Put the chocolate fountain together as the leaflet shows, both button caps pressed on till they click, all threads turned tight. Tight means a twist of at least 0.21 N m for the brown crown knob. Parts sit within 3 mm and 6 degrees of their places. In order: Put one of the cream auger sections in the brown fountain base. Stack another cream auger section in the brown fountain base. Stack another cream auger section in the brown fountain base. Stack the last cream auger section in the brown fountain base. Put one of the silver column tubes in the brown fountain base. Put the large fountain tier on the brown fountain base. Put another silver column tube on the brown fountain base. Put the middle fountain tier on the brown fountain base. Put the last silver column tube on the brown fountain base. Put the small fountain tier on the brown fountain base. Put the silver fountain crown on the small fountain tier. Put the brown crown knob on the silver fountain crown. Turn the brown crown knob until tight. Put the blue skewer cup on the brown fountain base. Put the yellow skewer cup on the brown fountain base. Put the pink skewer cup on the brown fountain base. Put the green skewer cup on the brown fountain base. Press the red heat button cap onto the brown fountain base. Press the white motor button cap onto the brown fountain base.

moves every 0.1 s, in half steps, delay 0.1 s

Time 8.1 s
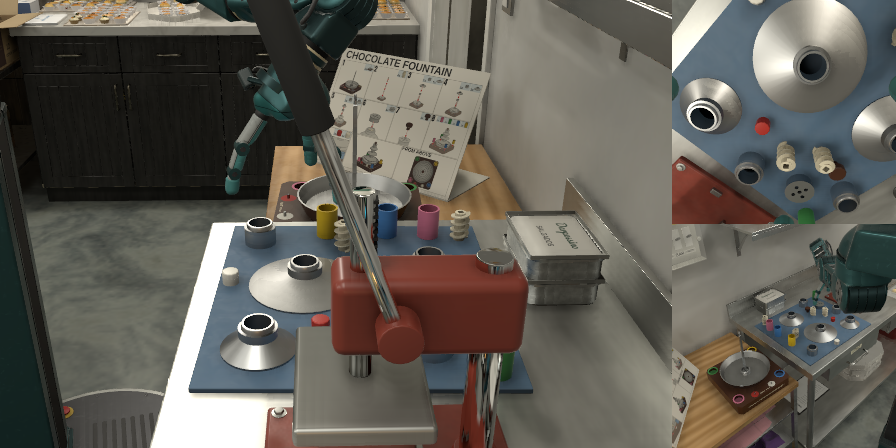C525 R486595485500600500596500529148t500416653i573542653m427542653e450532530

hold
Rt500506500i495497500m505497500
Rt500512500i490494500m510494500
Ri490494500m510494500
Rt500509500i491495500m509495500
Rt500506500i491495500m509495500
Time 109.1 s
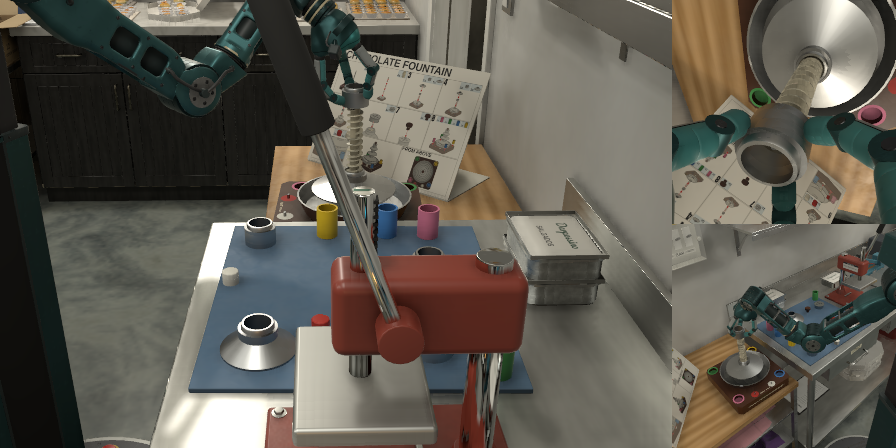C525 R506597599527595515415516550046t500465652i521512652m470517652e436585564

R498516499m510492496
R498514499i493495497m510492496
R500510500m510493497
R500506500m510493497
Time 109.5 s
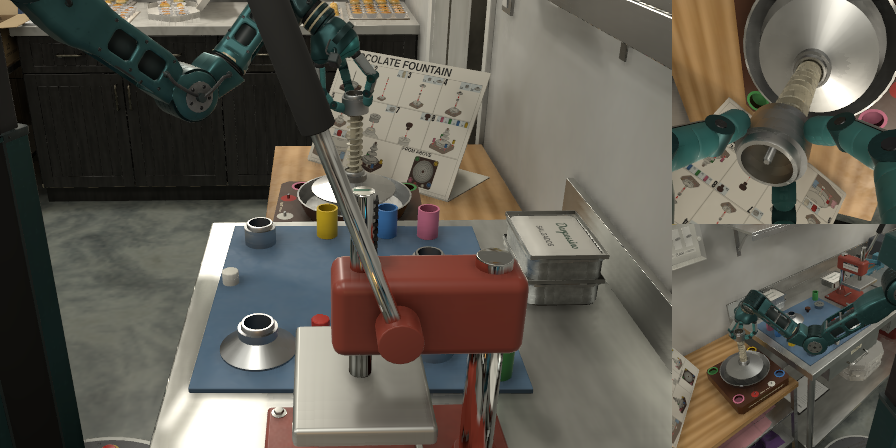C525 R506600599528595516415516550046t500465652i521512652m470517652e435587563

Rm510493497
Rm510492497
Rm510492496
R498510499500500497500m510492496
R498528499502500494500m510492496
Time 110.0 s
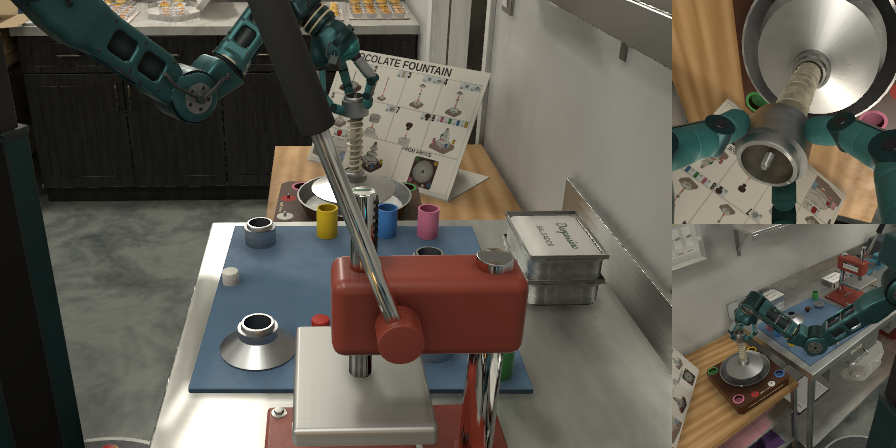C525 R506601599528595516415517550046t500465652i521512652m470517652e434587562

R498548499504500493500i493495497m510492497
R497562497506500490500i493495497m510492497
R496572499509500487500i493495497m510492497
R494576498510500482500i493495497m510492496
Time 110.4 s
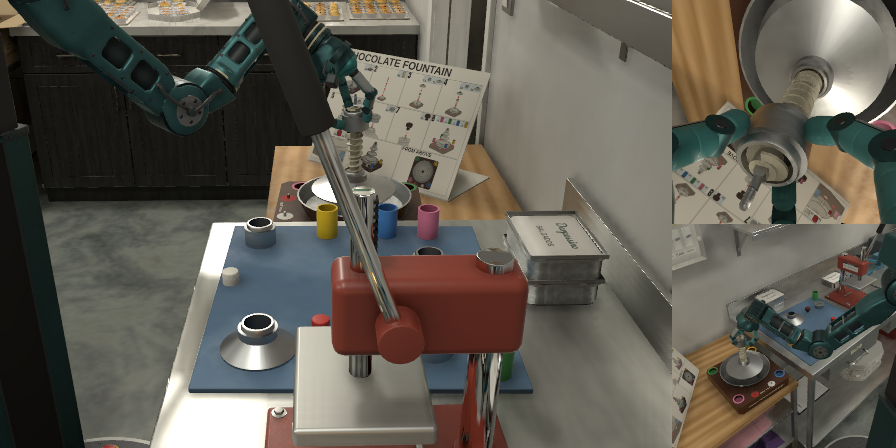C525 R506610598532593518416520551046t500465652i521512652m470517652e430593559

R494572498509500484500i493495497m510492496
R494564498506500487500t500510497m510492496
R497550497504500493500i494496498m510492497
R496536499i494496498m510492497
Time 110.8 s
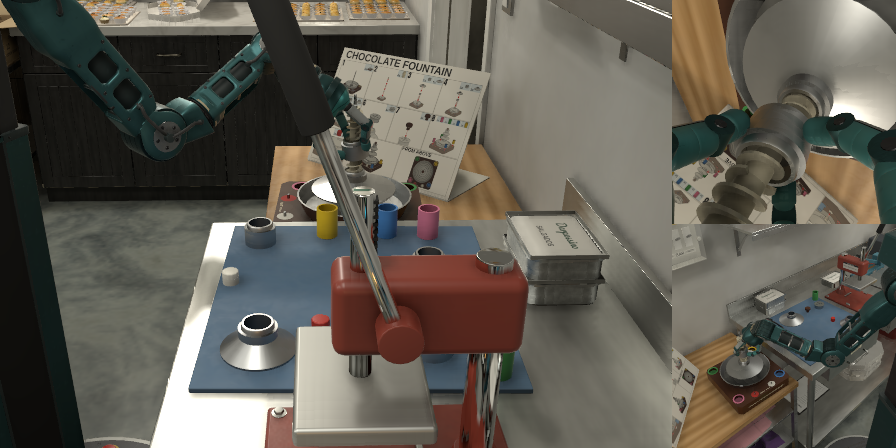C525 R506624598542588523419526552046t500465652i520512652m470517652e421601552

R498526499i496497499m510492497
R498518499i498498499m510491496
Ri498498499m511491496
Ri498498499m510491496
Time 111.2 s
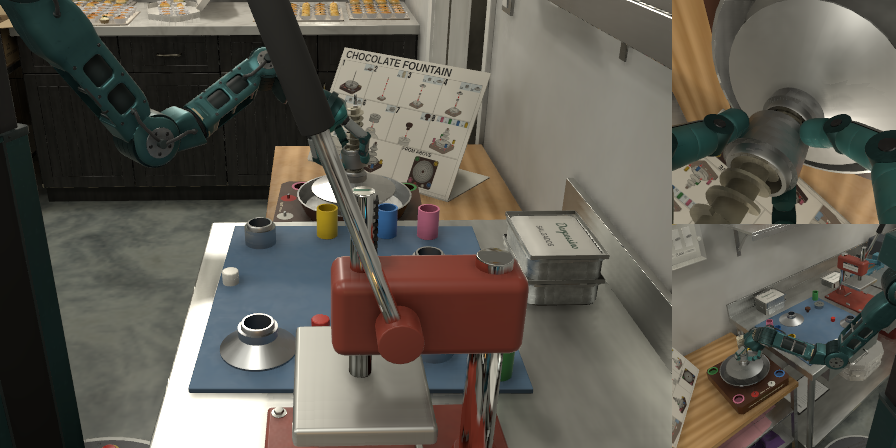C525 R506630598543587524419526552045t500464652i519511651m469518652e420603551

Ri497498499m510491496
Rm510490496
Rt500508498i498498499m508493497
Rt500503499i499499500m503497499
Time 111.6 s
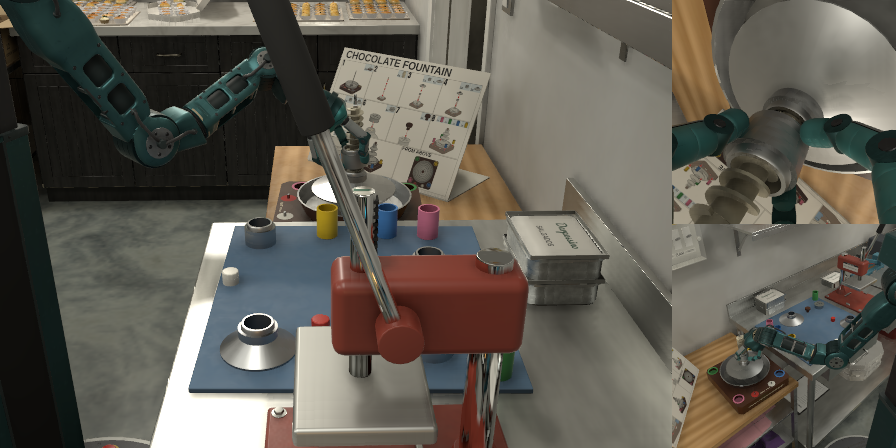C525 R505629598543587524419526552045t500464652i519511651m469518652e420603551

R500500500500502500500t500499500i501500500m499500500
Rt500499500i501501500m499501500
Rt500498500i502501500m499501500
Rt500498500i503502500m498501500
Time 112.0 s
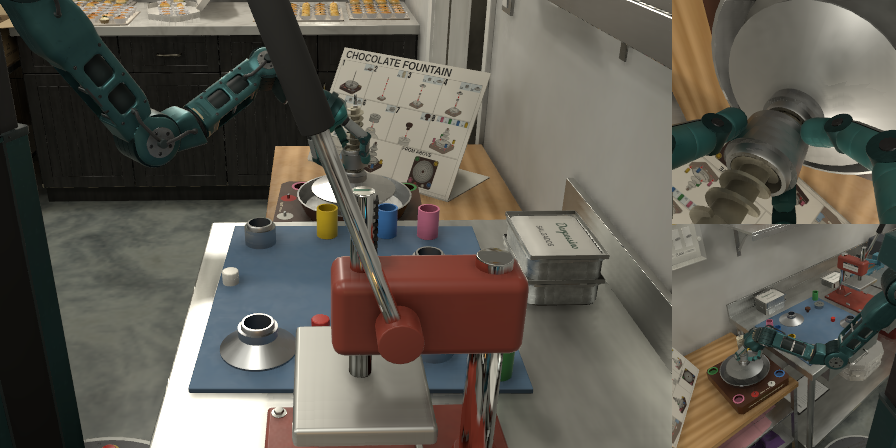C525 R506630598543587523419526553049t500463653i520511652m468519653e420602551

Rt500494500i507504500m495503500
Rt500494500i516509500
Rt500497500i515509501m497502500
Ri510506501
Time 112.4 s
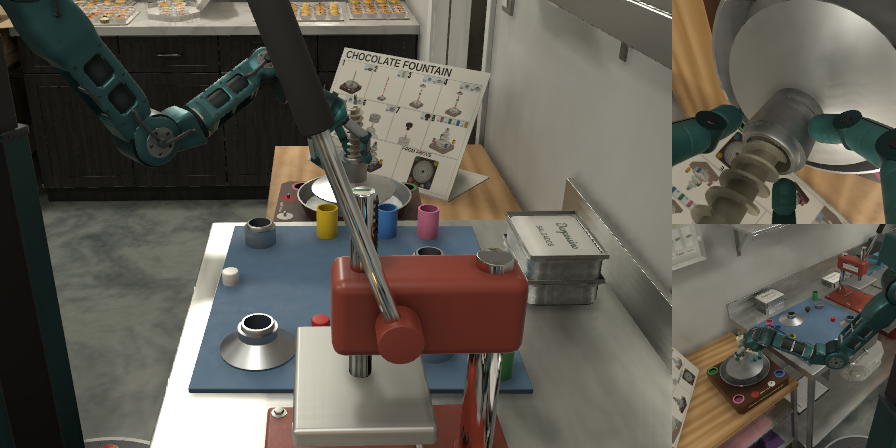C525 R506629598543587524419526553063t500457653i530517652m463521653e420602551

R500496500t500503500i502501501m502499500
R500478500i495497499m504498499
R498458499t500506499i490494498m508495498
R493450496t500502500i498499500m502499500
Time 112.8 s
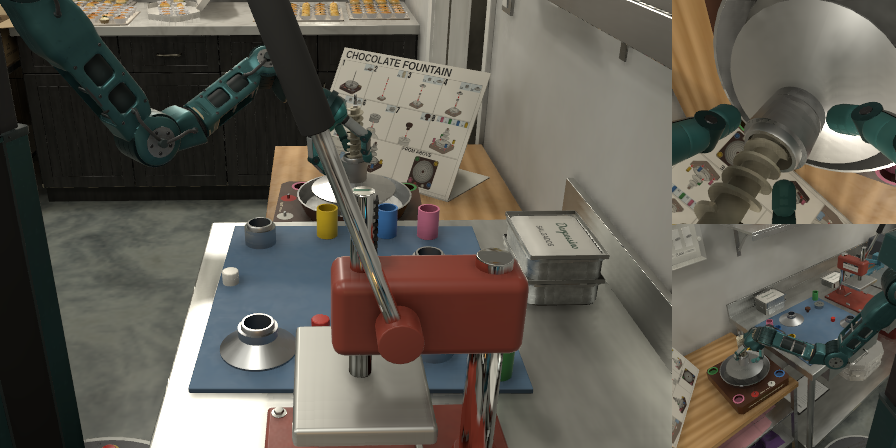C525 R506628598543587524419526553065t500459653i535520653m464521652e420602551

R484452491i503501501m499501501
R474464472i505503501
R466478447t500499500
R478494418498504506500
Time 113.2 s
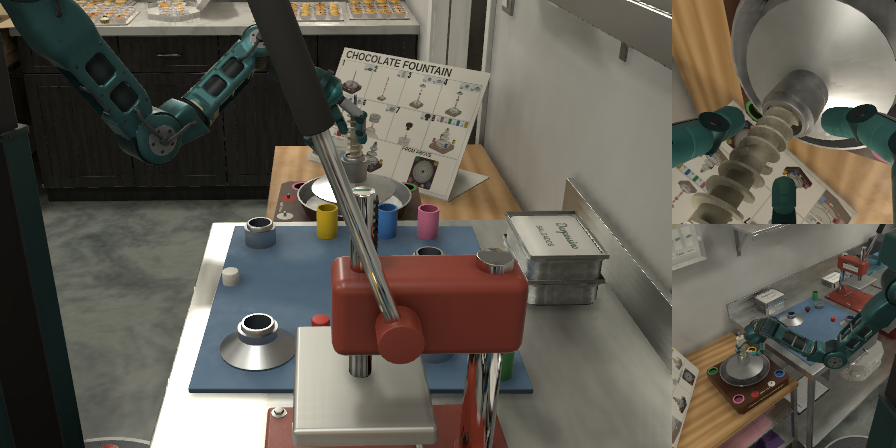C525 R502618594544587524419526553062t500461652i534519653m466520653e418604549

R497502400495506512500
R516508392493508515500
R527508394491508516500
R536510397490508518500
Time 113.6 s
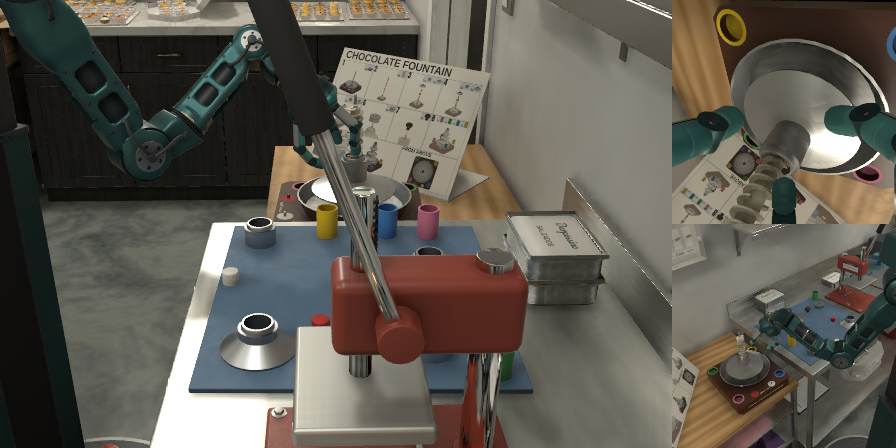C525 R501618574538591519420522555063t500460652i535520653m466520653e420605541

R540508398489506519500
R545508399490506521500
R548508399490504521500
R551510401490502521500
